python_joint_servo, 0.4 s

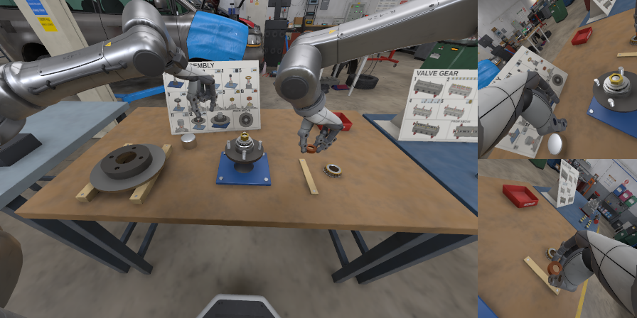R joints 122 56 -107 108 -81 99 -39, 519 -199 123, 0 0 -100, 25 -97 0, 26, tips 15 29 134, 25 71 135, 6 71 135, -11 46 60. L joints 85 64 -55 119 83 -74 41, 621 127 186, 0 0 -100, -82 58 0, 23, tips 14 -23 134, 17 -77 135, 6 -47 79, -11 -43 70. Torso joints 529. Base. Camera 139 3 415, 74 2 -67, 3 -100 0
right.servo_j([2.134, 0.979, -1.875, 1.888, -1.422, 1.730, -0.679])
right.gripper.move(0.026)
right.move_thumb(0.015, 0.029, 0.134)
right.move_index(0.025, 0.071, 0.135)
right.move_middle(0.006, 0.071, 0.135)
right.move_ring(-0.011, 0.046, 0.060)
left.servo_j([1.484, 1.119, -0.965, 2.072, 1.457, -1.285, 0.722])
left.gripper.move(0.023)
left.move_thumb(0.014, -0.023, 0.134)
left.move_index(0.017, -0.077, 0.135)
left.move_middle(0.006, -0.047, 0.079)
left.move_ring(-0.011, -0.043, 0.070)
torso.move(0.529)
base.move(0.000, 0.000, 0.000)

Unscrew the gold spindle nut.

right.servo_j([1.997, 0.951, -1.943, 1.941, -1.516, 1.634, -0.515])
right.gripper.move(0.011)
right.move_thumb(0.013, 0.046, 0.129)
right.move_index(0.024, 0.062, 0.132)
right.move_middle(0.006, 0.063, 0.132)
left.servo_j([1.566, 0.989, -1.009, 2.177, 1.365, -1.370, 1.013])
left.gripper.move(0.013)
left.move_thumb(0.014, -0.027, 0.133)
left.move_index(0.017, -0.071, 0.134)
left.move_middle(0.007, -0.047, 0.079)
left.move_ring(-0.010, -0.043, 0.071)
